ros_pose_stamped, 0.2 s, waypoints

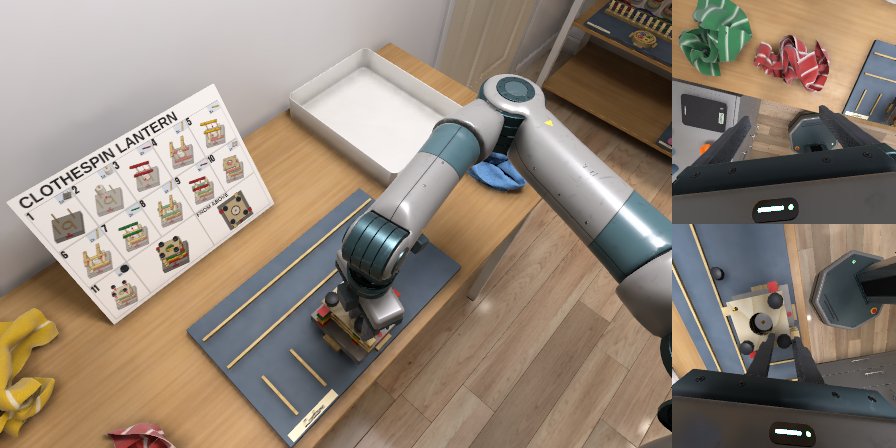R 498 -215 124, -1 0 -100, -74 67 0, 34. L 677 244 304, 0 0 -100, 0 -100 0, 128. Base. Camera 444 99 898, 18 -52 -83, -93 -37 3
right_pose: {position: {x: 0.4976, y: -0.2155, z: 0.1237}, orientation: {x: 0.404, y: -0.915, z: 0.000, w: 0.003}}
right_gripper: {position: 0.0340}
left_pose: {position: {x: 0.6773, y: 0.2444, z: 0.3038}, orientation: {x: -1.000, y: -0.001, z: 0.001, w: 0.000}}
left_gripper: {position: 0.1280}
base: {forward: 0.0000, left: 0.0000, turn_left: 0.000}

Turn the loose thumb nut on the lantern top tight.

right_pose: {position: {x: 0.4978, y: -0.2153, z: 0.1188}, orientation: {x: 0.303, y: -0.953, z: -0.001, w: 0.003}}
right_gripper: {position: 0.0000}
left_pose: {position: {x: 0.6776, y: 0.2446, z: 0.3038}, orientation: {x: -1.000, y: -0.001, z: 0.001, w: 0.001}}
